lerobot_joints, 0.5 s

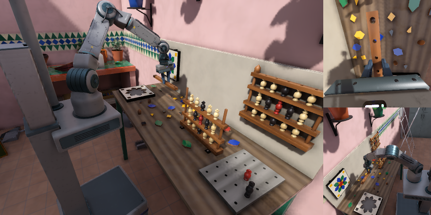R joints -41 40 -55 106 43 50 67, 577 -1 189, 12 -2 -99, -97 20 -12, 26. Torso joints 556. Base. Camera -128 -800 564, 56 68 -48, 77 -64 1
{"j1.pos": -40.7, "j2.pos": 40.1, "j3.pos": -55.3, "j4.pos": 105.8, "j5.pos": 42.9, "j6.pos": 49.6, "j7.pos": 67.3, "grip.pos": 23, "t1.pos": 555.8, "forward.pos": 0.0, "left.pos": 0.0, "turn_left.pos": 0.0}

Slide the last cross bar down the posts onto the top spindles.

{"j1.pos": -35.2, "j2.pos": 30.7, "j3.pos": -61.4, "j4.pos": 111.2, "j5.pos": 34.0, "j6.pos": 55.0, "j7.pos": 59.5, "grip.pos": 0, "t1.pos": 555.9, "forward.pos": 0.1, "left.pos": 0.0, "turn_left.pos": 0.0}
